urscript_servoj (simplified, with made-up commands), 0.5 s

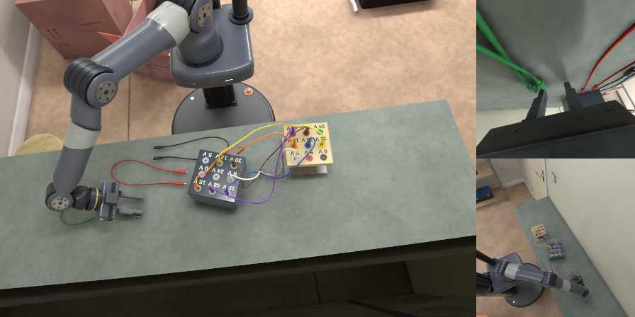R joints 40 84 36 37 92 44, 558 -242 19, 5 74 -67, -100 6 0, 36. Torso joints 545. Base. Camera 809 127 968, -36 -4 -93, 9 99 -8
servoj([0.6961, 1.4727, 0.6282, 0.6417, 1.6075, 0.7686])
rq_move(171)
set_torso([0.545])
set_base([0.000, 0.000, 0.0000])

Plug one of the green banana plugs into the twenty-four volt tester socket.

servoj([0.6878, 1.5396, 0.4823, 0.6491, 1.6662, 0.8222])
